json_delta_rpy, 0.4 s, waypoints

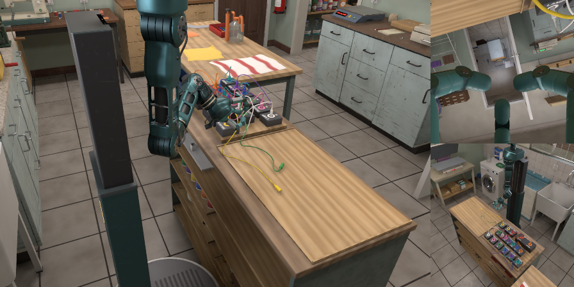R 407 108 1081, 92 4 -39, 25 71 66, 28, tips 0 -22 137, 20 11 136, -19 11 136. Base. Camera -186 -933 1717, 35 76 -54, 91 -40 1

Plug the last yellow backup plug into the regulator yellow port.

{"arm": {"position": {"x": 1.9, "y": -43.3, "z": -21.9}, "rotation": {"roll": -20.2, "pitch": 14.9, "yaw": 8.9}, "thumb": {"thumb_x": 0.0, "thumb_y": -0.2, "thumb_z": 0.0}, "index": {"index_x": 0.2, "index_y": -0.1, "index_z": -0.1}, "middle": {"middle_x": 0.7, "middle_y": -0.3, "middle_z": 0.3}}, "base": {"forward": -0.1, "left": 0.0, "turn_left": 0.0}}
